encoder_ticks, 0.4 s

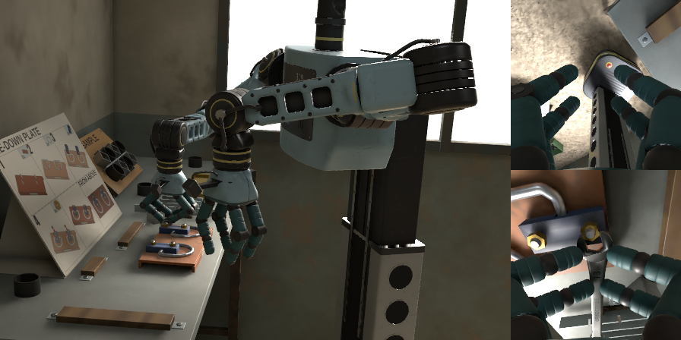R joints 33 53 -57 125 54 -100 92, 348 -208 33, -3 -10 -99, 85 -52 2, 18, tips 19 -18 108, 19 17 108, -19 11 109, -19 -9 109. L joints 3 105 -9 132 98 -76 158, 340 336 171, 0 1 -100, 47 -88 -1, 33, tips 19 25 131, 19 -25 131, -19 -25 131, -19 25 131. Torso joints 755. Base. Camera 591 1291 546, -28 -93 -24, -96 28 4
2420,2653,1404,3469,2664,914,3092,18,19,-18,108,19,17,108,-19,11,109,-19,-9,109,2084,3245,1948,3555,3157,1180,3846,33,19,25,131,19,-25,131,-19,-25,131,-19,25,131,755,0,0,2048

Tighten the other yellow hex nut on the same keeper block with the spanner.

2426,2629,1400,3459,2659,901,3110,4,19,-8,101,19,3,99,-19,-5,94,-19,6,94,2084,3245,1949,3554,3157,1180,3846,33,19,24,131,19,-25,131,-19,-26,131,-19,25,131,755,0,0,2048
